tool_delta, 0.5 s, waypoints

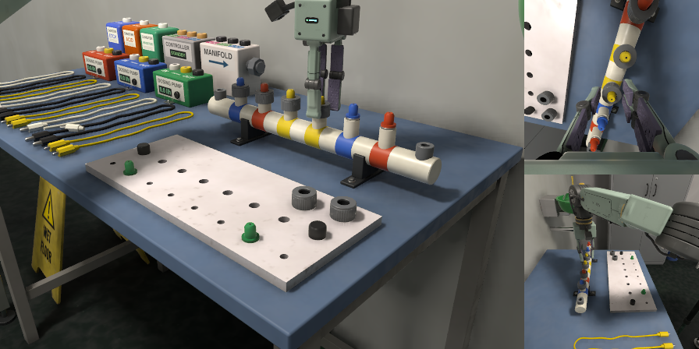R 83 203 676, 0 100 0, 46 0 89, 36. Base. Camera 1099, -1 43 90, 100 2 0

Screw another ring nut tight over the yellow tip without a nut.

R500500500500500500488 B500500500
